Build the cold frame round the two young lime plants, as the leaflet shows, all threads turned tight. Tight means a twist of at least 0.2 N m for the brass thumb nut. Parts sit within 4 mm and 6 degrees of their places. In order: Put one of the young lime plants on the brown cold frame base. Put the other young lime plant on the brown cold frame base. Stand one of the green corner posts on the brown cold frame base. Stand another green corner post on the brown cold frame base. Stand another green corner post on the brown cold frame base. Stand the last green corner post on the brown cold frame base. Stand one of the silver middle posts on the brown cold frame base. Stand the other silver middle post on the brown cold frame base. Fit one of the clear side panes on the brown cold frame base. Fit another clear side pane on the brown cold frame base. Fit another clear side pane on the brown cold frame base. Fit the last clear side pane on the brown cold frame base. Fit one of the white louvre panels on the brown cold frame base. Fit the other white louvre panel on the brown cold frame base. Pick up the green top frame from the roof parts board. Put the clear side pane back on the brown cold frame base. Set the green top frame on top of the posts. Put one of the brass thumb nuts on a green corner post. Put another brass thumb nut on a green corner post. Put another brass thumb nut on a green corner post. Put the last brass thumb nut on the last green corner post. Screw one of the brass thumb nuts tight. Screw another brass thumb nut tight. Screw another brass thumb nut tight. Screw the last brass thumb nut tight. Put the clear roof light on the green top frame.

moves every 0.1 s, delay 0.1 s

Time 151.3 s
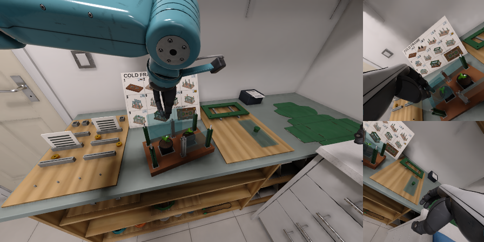C537 R613555294500600500504500600046t515516624i524577625m506577625e633542210 L487549324500600502549502413000t516459625i524447625m506446625e427496289 E506537

hold
hold
L500505501498501498500
L499511502496502496500
L499515502e493506503
L499515501
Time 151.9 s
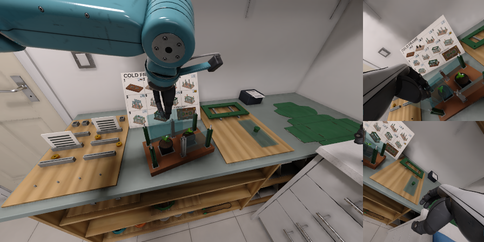C537 R613555294500600500504500600046t515516624i524577625m506577625e633542210 L487550324504600498548497412000t516459625i524447625m506446625e426497290 E506537

L501512500
L500509500
L500507500
L500507500
L500509500
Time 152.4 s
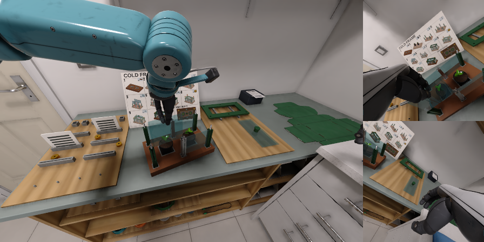C537 R613555294500600500504500600046t515516624i524577625m506577625e633542210 L487555324504600499548497412000t516459625i524447625m506446625e425499291 E506537

L500511499
L500507500
hold
Lt502484494m500505498
hold
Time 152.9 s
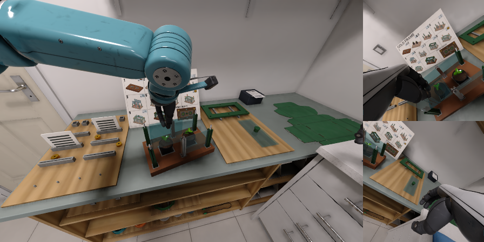C537 R613555294500600500504500600046t515516624i524577625m506577625e633542210 L487559324504600499547497412000t516459625i524447625m506446625e425500292 E506537

hold
hold
L500493500
L500486500
L500479500
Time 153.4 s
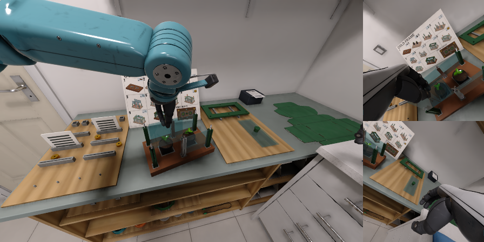C537 R613555294500600500504500600046t515516624i524577625m506577625e633542210 L487558324504600498547497412000t515459624i524447625m507445625e425500292 E506537

L500477500t503484494i498509497m499507497
L500479500
L500483500
L500490500
Le500496497
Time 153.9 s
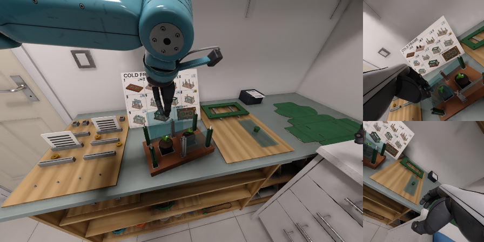C537 R613555294500600500504500600046t515516624i524577625m506577625e633542210 L487547324504600498548497412000t515459624i524447626m506445626e425497290 E506537

hold
hold
L499504501500500499500
L498507501499500498500
L498509502499500497500
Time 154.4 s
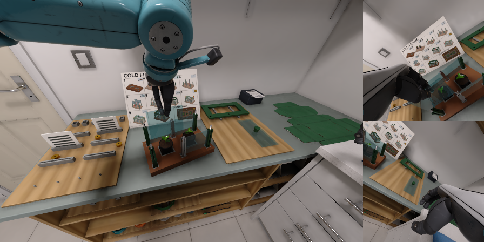C537 R613555294500600500504500600046t515516624i524577625m506577625e633542210 L487548324505600498547496412000t515459624i524447626m506445626e425496289 E506537

L498509502499500498500
L499511501499500499500
L500513500
L500512500
L500509500
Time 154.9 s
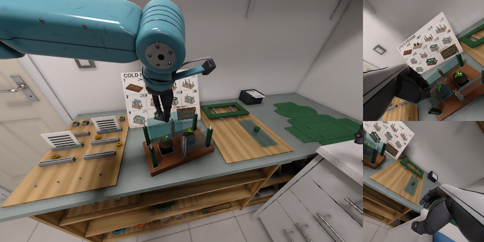C537 R613555294500600500504500600046t515516624i524577625m506577625e633542210 L486553325507600497547494412000t515459624i524447626m506445626e423499291 E506537

L500507500
L500507500
L500509500
L500511499
hold
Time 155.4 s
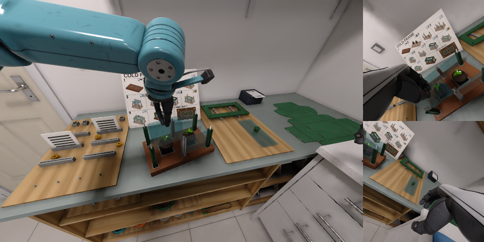C537 R613555294500600500504500600046t515516624i524577625m506577625e633542210 L487558325507600497547494412000t515459624i524447626m506445626e423501292 E506537

L500503500
hold
hold
hold
L500507500
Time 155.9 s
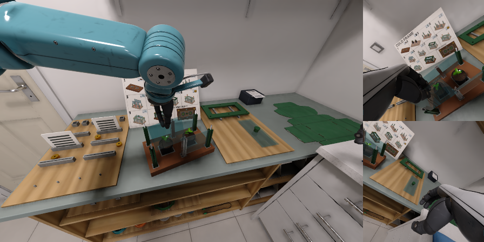C537 R613555294500600500504500600046t515516624i524577625m506577625e633542210 L486559325507600497547494412000t515459624i524447626m506445626e423502293 E506537

L500515500
L500526500e502507505
L500533500
L500536500
L500535500
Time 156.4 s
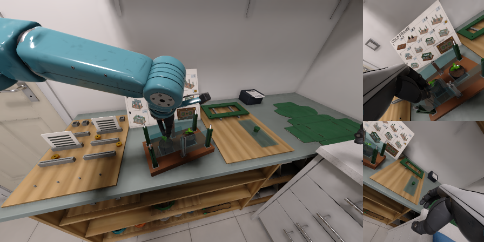C537 R613555294500600500504500600046t515516624i524577625m506577625e633542210 L486571325507600497547494412000t515459624i524447626m506445626e424505295 E506537

L500527500
L500518500t505484494m499509495
L500509500
hold
hold
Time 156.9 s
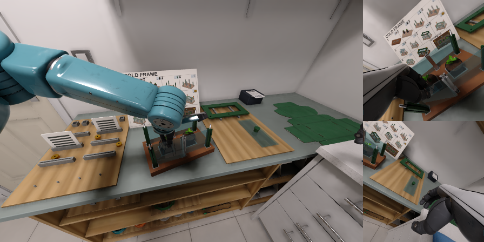C537 R613555294500600500504500600046t515516624i524577625m506577625e633542210 L487581325507600497547494412000t515459624i524449625m506444626e425511299 E506537

hold
Lt503492498i499504499m500505498
L500498501t500499500i500500501m500500501
Lt500501500i500499500m500499500
L500497500t500499499i500500499m500501499
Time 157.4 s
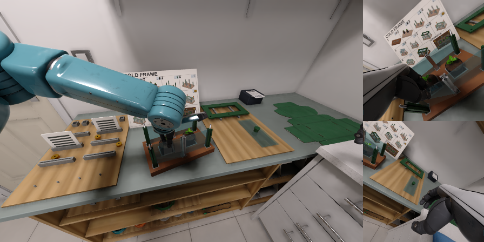C537 R613555294500600500504500600046t515516624i524577625m506577625e633542210 L487581325507600497547494412001t514461625i524448626m506443627e425511298 E506537

L500489500t501499499i500500499m500500499
L500479500t501500500i500499500m500499500e497489494
L499465500t501506500i500490501m500493500e495481489
L495457502t501508499i500489500m500491499e491480487
L480468511501502501500t500506499i500493499m500495499e478489488
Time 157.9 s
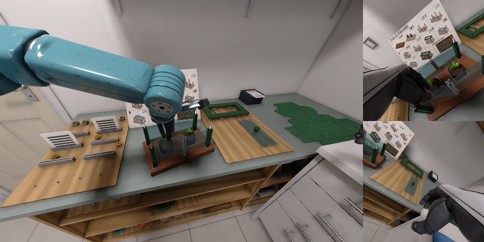C537 R613555294500600500504500600046t515516624i524577625m506577625e633542210 L486570325507600497547494412009t515465625i524442626m506439626e424506296 E506537

L465487520502504501500t500502500m500500499e466501490
L455501525502505502500m500502500
L452507526502505502500
L452509526502505502500
L452509526503505502500i500500501e464516486
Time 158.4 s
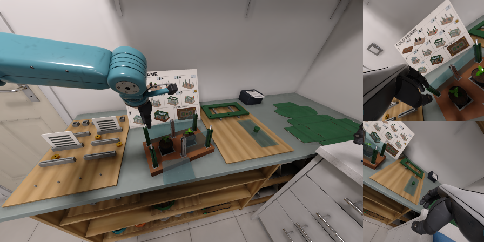C537 R613555294500600500504500600046t515516624i524577625m506577625e633542210 L466566336505600499541497409016t515468624i524438625m506437625e407508291 E506537

L452509526503505502500e466515484
L452509526503505502500e470515484
L452509526503505502500
L452509526502504501500
L452509527502504501500
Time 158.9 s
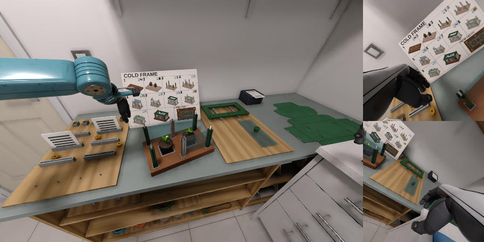C537 R613555294500600500504500600046t515516624i524577625m506577625e633542210 L441571350502600503532503405016t515468624i524438626m506438625e389516283 E506537

L452509527503504502500
L452510526503504502500e487512490
L452510526502503501500e490510492
L454510525502504501500e492510494
L458512522503504502500
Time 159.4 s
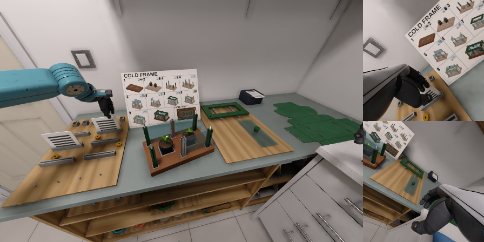C537 R613555294500600500504500600046t515516624i524577625m506577625e633542210 L415576365500600506525506403016t515468624i524438626m506438625e381524277 E506537

L469512516503504502500
L482512510502503501500
L493507505501502501500
L498503501
hold
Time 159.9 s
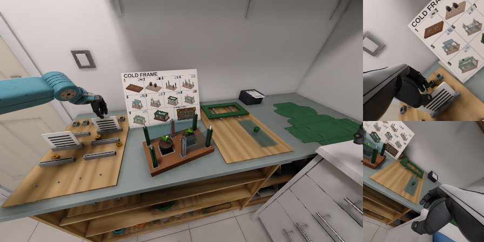C537 R613555294500600500504500600046t515516624i524577625m506577625e633542210 L404581371498600509519509402016t515468624i524438626m506438625e379529276 E506537

hold
hold
L500506500
L499513500t500497500i500504500m500503500
L499516500t500495500i500506500m500505500
L499514500500501499500t500495500i500507500
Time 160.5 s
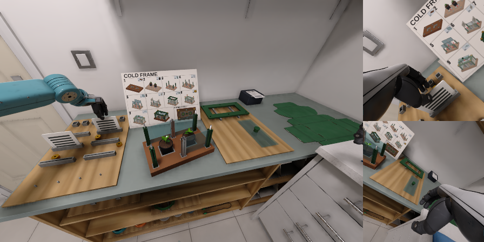C537 R613555294500600500504500600046t515516624i524577625m506577625e633542210 L404583371498600509519509402015t515468624i524438626m506438625e379530276 E506537

L500509500t500495500i500507500m500505500
Lt500495500i500507499m500505500
Lt500495500m500505500
Lt500499499i499503499
Lt501493497i498505498m500501498
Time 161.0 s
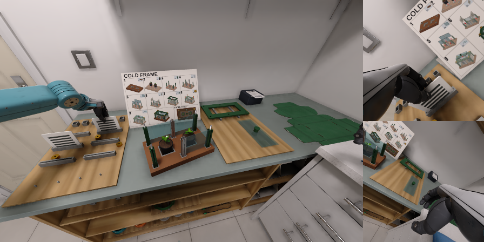C537 R613555294500600500504500600046t515516624i524577625m506577625e633542210 L403588371499600509519509402001t515462625i525447626m506446625e379531276 E506537

Lt501487495i497508497m500504497
Lt502483494i497509497m500505497
hold
hold
L500490500i498510496
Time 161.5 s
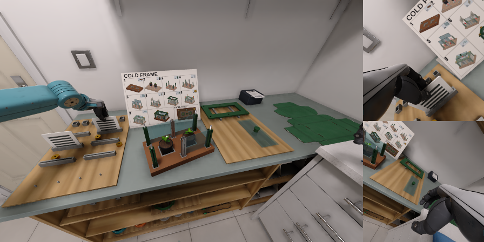C537 R613555294500600500504500600046t515516624i524577625m506577625e633542210 L403588371499600509519509402000t515460624i524447626m506447625e379531276 E506537

L500479500
L503466500e501487499
L508459501500501501500e505483500
L524464504500507501500e509483505
L539477507500513500500
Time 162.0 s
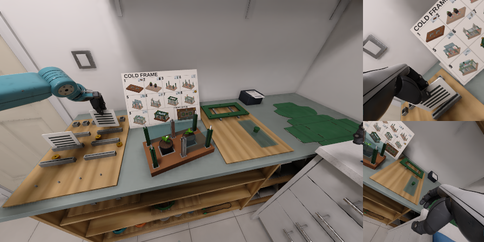C537 R613555294500600500504500600046t515516624i524577625m506577625e633542210 L404578371499600509518509402000t515460624i524448626m507446625e380527276 E506537

L549484509500516500500
L552487508500517500500
L553487508500517500500
L552488508500516499500e523492518
L552488507500516499500e524492517
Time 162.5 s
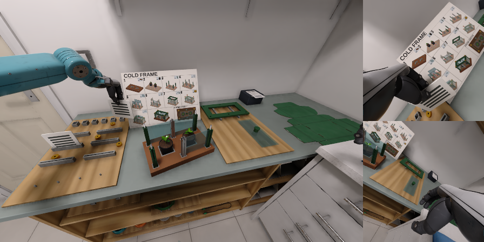C537 R613555294500600500504500600046t515516624i524577625m506577625e633542210 L429566375500600509491509401000t515460624i524449626m507446625e388522284 E506537

L552487505501517500500e524495517
L553487502501517500500e525495516
L553488499500517500500e526496515
L553488497500517500500e526496513
L552488494500517499500
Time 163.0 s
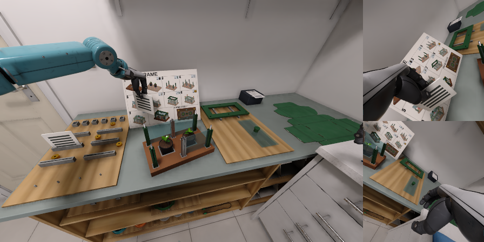C537 R613555294500600500504500600046t515516624i524577625m506577625e633542210 L454560377503600509464510407000t515460624i524449626m507446625e402519293 E506537

L552487491500517499500
L551488488500517500500
L550487486500516500500
L550487483500516500500e527495506
L549488481500517500500i498508497m499506497e528496506
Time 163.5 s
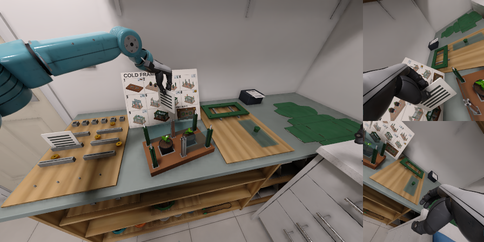C537 R613555294500600500504500600046t515516624i524577625m506577625e633542210 L485552371506600507435509424000t515460624i524449626m507446625e416518299 E506537

L549488480501517499500e528496505
L548489480500516499500
L548489479500516500500
L545496480500516500500
L540504483500514499500
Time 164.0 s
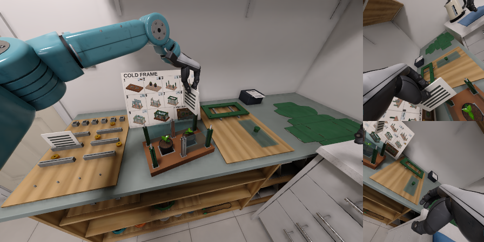C537 R613555294500600500504500600046t515516624i524577625m506577625e633542210 L510546360508600505416509447000t515460624i525449626m506446625e432516301 E506537

L526511489500509499500
L512515495
L503511498
L500504500
hold
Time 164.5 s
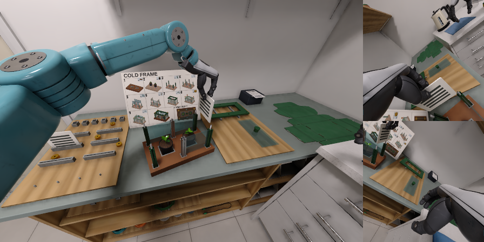C537 R613555294500600500504500600046t515516624i524577625m506577625e633542210 L523551355509600504409510460000t515460624i525449626m506446625e440520303 E506537

hold
hold
L499502501499494500500
L498505501499489500500e495492498
L498509501499491500500e494495498
L499512500e497499500
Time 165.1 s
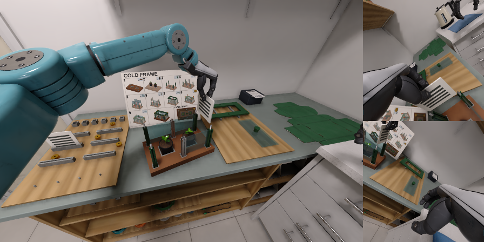C537 R613555294500600500504500600046t515516624i524577625m506577625e633542210 L522552356509600504413510452000t515460624i525449626m506446625e438519303 E506537

L500512500e499504502
L500509501
L500507500t504485494
L500507500
L500509500
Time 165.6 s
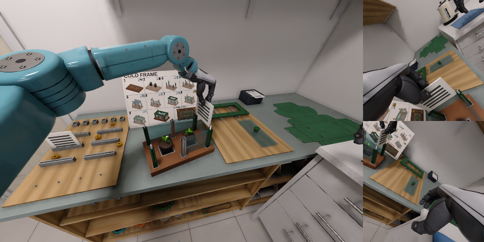C537 R613555294500600500504500600046t515516624i524577625m506577625e633542210 L522557356509600504414509450000t515460624i525449626m506446625e437520303 E506537

L500511500
hold
L500503499
hold
L500500500
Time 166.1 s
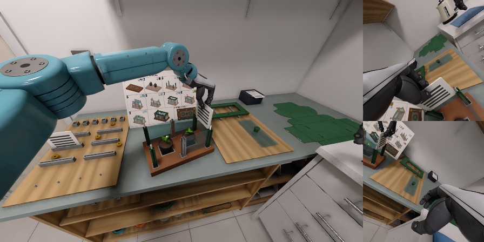C537 R613555294500600500504500600046t515516624i524577625m506577625e633542210 L522561356509600504414509450000t515460624i525449626m506446625e437522304 E506537

hold
hold
L500507500
L500515500
L500526500
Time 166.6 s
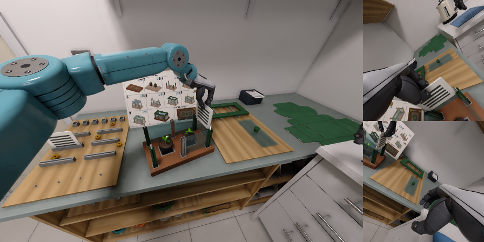C537 R613555294500600500504500600046t515516624i524577625m506577625e633542210 L522562356509600504414509450000t515460624i525449626m506446625e437522304 E506537

L500533500e496511502
L500537500
L500534500
L500527500
L499518500
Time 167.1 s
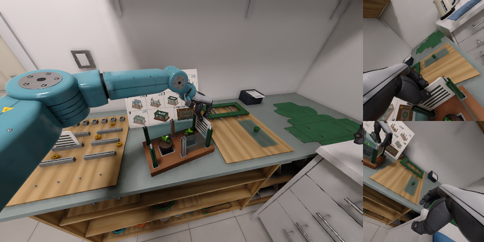C537 R613555294500600500504500600046t515516624i524577625m506577625e633542210 L522578356508600504414509450000t515460624i525449626m506446625e435529305 E506537

L499508500
L500502500
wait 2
Lt501492498i498504499m500503499
L500499500t500499500i500501500m500501500
L500498500t500501500i500499500m500499500
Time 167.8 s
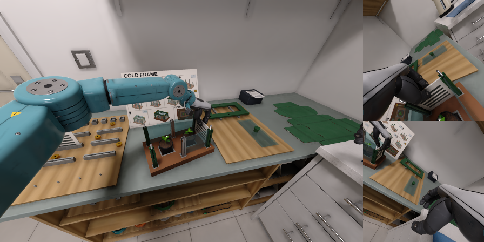C537 R613555294500600500504500600046t515516624i524577625m506577625e633542210 L522583356509600504414509450000t515461624i525448626m506446625e435531306 E506537

L500497500t500501500i501495501m500498500
L500490500t500501499i500496500m500497499
L500480500t501497500i501500500m500501500
L499467500t501503500i501495500m500496500
L496459500500499500500t501507499i500487498m500495500e498478495
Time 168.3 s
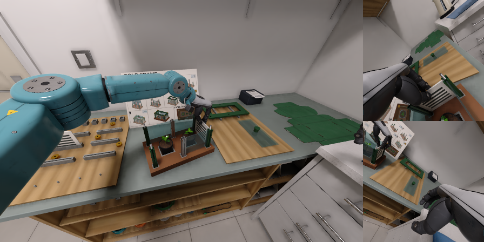C537 R613555294500600500504500600046t515516624i524577625m506577625e633542210 L522580356509600504414509450003t515463624i524448626m506444625e435530305 E506537

L481465498500495500500t500508499i500486498
L464478496500492500500t500503500i499491498m500497500
L452491496500489500500i500498500
L448498496500488500500e455488486
L448502495499488501500i500502500e456491484
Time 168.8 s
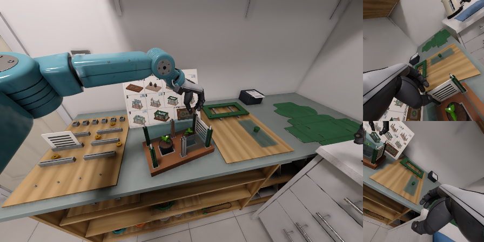C537 R613555294500600500504500600046t515516624i524577625m506577625e633542210 L511565355508600505419510443018t515470624i524436625m506439625e423520302 E506537

L448502495499488501500e458494481
L447504495499488501500e459498480
L447503496500488500500e460500478
L447500495500488500500e462501476
L447502495500488501500e465502475
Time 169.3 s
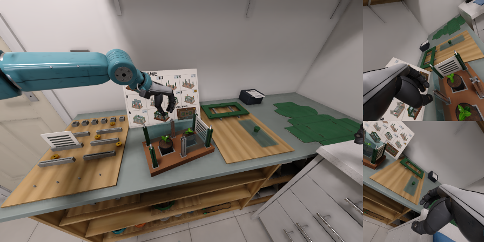C538 R613555294500600500504500600046t515516624i524577625m506577625e633542210 L481565352507600507435510424016t516469624i524438625m506438625e400517291 E506537

L447503496499488501500
L447503496499488501500
L447503495500487501500
L447502495500487501500
L447502496500488500500
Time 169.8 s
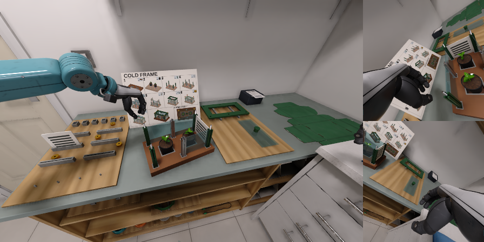C537 R613555294500600500504500600046t515516624i524577625m506577625e633542210 L455567350505600508452509413016t516469624i524438625m506438625e383521278 E506537

L447502496500488500500e478510471
L447502495500488501500
L448501495500488501500
L447503496499487500500
L447502496499487500500
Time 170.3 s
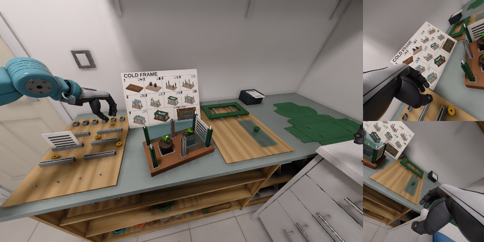C537 R613555294500600500504500600046t515516624i524577625m506577625e633542210 L424568348503600509474510404016t516469624i524438625m506438625e371529263 E506537

L447502496500488501500
L447502496500488501500
L447503496500489501500
L447504496500490500500
L447507495500489500500
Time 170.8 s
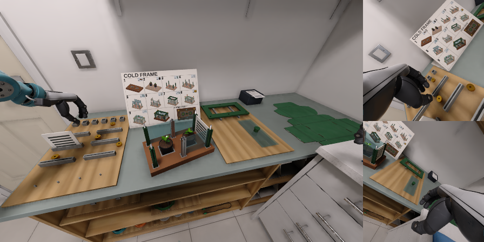C537 R613555294500600500504500600046t515516624i524577625m506577625e633542210 L396569346501600509496509401016t516469624i524438625m506438625e366537252 E506537

L449510495500488501500
L454516496500488501500
L462521497500488501500
L476522498500492501500
L489518499
